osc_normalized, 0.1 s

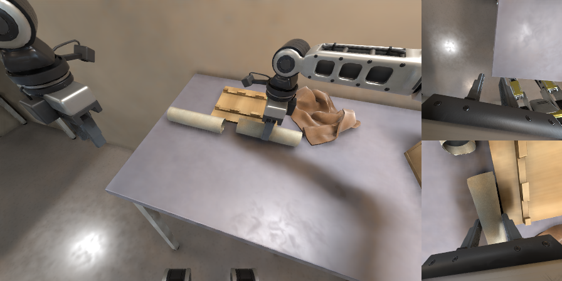R 483 -167 30, 0 0 -100, 94 -33 0, 43. L 361 245 132, 0 0 -100, -45 -89 0, 33. Base. Head 0 49. Camera 118 0 397, 66 0 -75, 0 -100 0

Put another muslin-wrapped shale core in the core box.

[0.000, 0.001, 0.025, 0.000, 0.000, 0.000, 0.37, 0.000, 0.000, 0.000, 0.000, 0.000, 0.000, 0.39, 0.000, 0.000, 0.000, 0.000, 0.000]
